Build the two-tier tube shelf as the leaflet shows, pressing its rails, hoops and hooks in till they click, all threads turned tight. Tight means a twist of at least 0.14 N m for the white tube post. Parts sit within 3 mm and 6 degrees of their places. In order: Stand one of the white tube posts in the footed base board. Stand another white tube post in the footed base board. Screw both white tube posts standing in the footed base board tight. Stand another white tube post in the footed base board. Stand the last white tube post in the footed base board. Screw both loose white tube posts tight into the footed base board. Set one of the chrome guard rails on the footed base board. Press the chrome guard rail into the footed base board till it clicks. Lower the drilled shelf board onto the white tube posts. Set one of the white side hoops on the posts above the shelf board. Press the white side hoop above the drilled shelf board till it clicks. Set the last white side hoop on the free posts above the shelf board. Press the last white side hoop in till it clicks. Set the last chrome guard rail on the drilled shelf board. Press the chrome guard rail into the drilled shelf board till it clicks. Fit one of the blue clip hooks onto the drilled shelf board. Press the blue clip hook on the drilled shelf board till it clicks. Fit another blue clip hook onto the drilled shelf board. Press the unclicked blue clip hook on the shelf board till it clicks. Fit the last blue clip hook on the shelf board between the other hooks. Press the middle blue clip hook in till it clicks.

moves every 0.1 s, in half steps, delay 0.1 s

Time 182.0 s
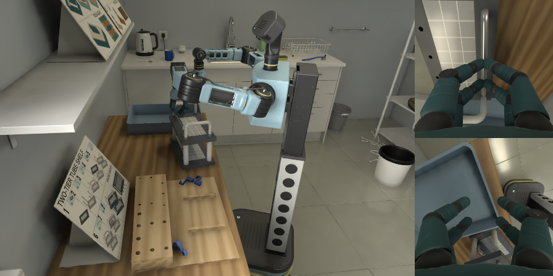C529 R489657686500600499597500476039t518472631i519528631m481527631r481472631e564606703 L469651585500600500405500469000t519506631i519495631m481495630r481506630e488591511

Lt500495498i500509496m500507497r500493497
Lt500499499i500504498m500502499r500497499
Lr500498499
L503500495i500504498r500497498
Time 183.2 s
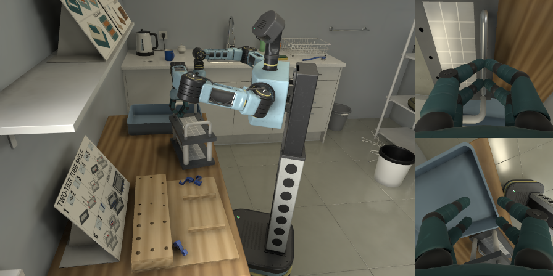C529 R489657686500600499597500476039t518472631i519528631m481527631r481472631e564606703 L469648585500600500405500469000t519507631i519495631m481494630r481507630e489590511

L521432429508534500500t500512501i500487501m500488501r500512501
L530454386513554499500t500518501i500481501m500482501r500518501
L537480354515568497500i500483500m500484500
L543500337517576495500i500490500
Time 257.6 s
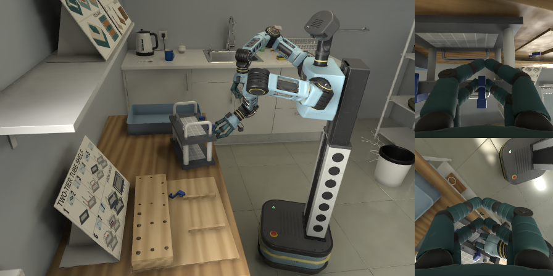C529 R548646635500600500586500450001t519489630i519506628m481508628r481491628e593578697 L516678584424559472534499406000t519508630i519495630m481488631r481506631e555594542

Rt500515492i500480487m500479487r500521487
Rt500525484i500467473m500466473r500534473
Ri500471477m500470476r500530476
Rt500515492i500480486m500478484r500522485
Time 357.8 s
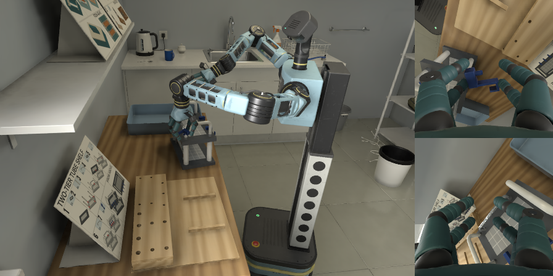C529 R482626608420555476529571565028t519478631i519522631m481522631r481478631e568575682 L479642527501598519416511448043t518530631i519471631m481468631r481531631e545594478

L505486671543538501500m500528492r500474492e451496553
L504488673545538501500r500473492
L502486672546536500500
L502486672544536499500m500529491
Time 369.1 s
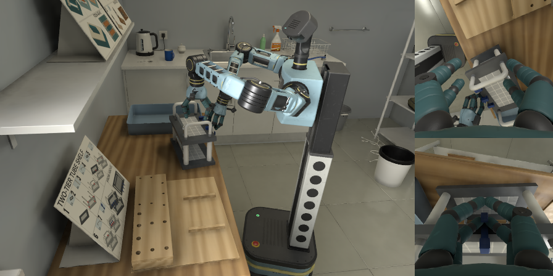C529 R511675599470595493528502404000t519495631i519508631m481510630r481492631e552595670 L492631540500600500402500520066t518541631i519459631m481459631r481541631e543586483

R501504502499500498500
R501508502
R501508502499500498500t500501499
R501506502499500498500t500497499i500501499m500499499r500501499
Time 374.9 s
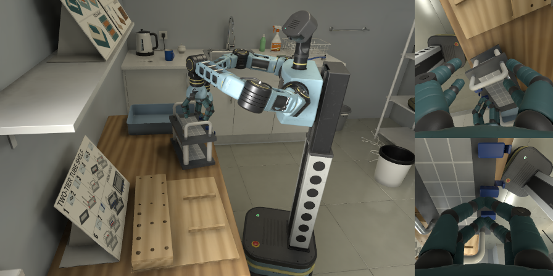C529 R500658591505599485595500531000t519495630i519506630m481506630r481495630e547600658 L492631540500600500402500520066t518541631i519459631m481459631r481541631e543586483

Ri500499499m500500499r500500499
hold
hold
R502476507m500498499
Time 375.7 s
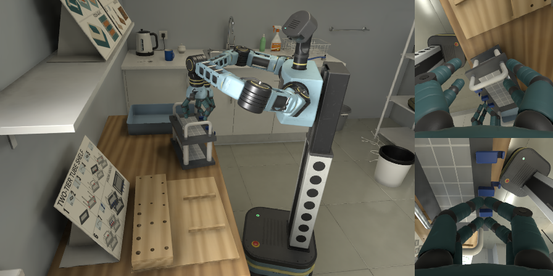C529 R501651597504599485595501531008t519488631i519512630m481512630r481488630e549596664 L492631539500600501402500520066t518541631i519459631m481459631r481541631e543586483

R513484654r500482501
R514490661
R515494663i500504500m500504500r500496500
R516494661i500501500
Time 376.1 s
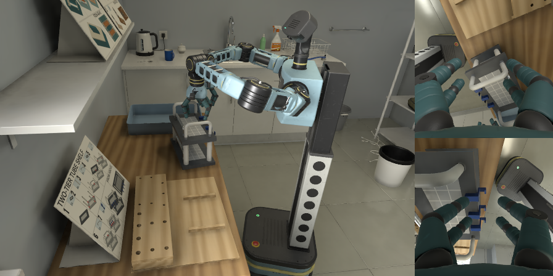C529 R502649623504599484595501531043t519470631i519529631m481529631r481471631e558596682 L492631540500600500402500520066t518541631i519459631m481459631r481541631e543586483

R515500655t500501500
R513526625i500499500
R510554589
R506570549t500501500m500499500r500501500
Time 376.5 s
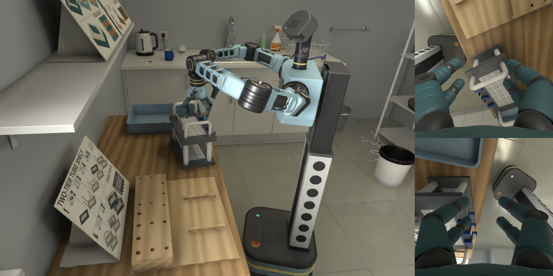C529 R504652644504599484595501531042t519471631i519529631m481529631r481471631e567599693 L492631540500600500402500520066t518541631i519459631m481459631r481541631e543586483

R503564521
R502542507 L502500499
hold
hold
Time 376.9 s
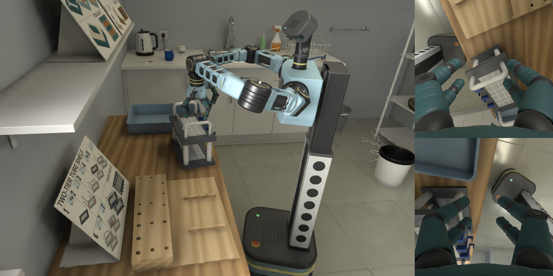C529 R504660647505599485595500532041t519472631i519529631m481528631r481472631e568602694 L492631540500600500402500520066t518541631i519459631m481459631r481541631e543586483

hold
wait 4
R501500498
hold
R501500498
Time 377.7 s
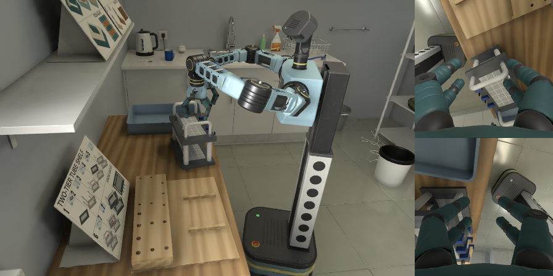C529 R504661647505599485595500531041t519472631i519529631m481528631r481472631e568603694 L492631540500600500402500520066t518541631i519459631m481459631r481541631e543586483

hold
hold
hold
hold
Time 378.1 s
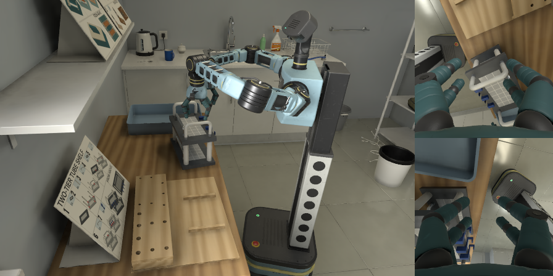C529 R504661647505599485595500531041t519472631i519529631m481528631r481472631e568603694 L492631540500600500402500520066t518541631i519459631m481459631r481541631e543586483

hold
hold
hold
hold
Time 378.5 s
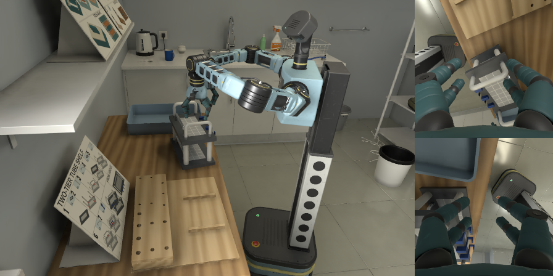C529 R504661647505599485595500531041t519472631i519529631m481528631r481472631e568603694 L492631540500600500402500520066t518541631i519459631m481459631r481541631e543586483

done
